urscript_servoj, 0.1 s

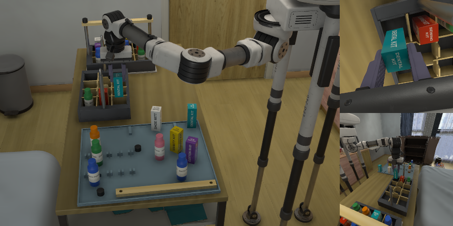R joints -38 96 84 93 -96 -95 35, 776 -80 151, 0 0 -100, 100 0 0, 33. Torso joints 635. Base. Camera 747 1297 959, -10 -81 -58, -99 12 0
servoj([-0.6676, 1.6790, 1.4743, 1.6217, -1.6777, -1.6621, 0.6118])
rq_move(179)
set_torso([0.635])
set_base([0.000, 0.000, 0.0000])

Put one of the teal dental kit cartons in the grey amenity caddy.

servoj([-0.6714, 1.6520, 1.4898, 1.6201, -1.6622, -1.6492, 0.6116])
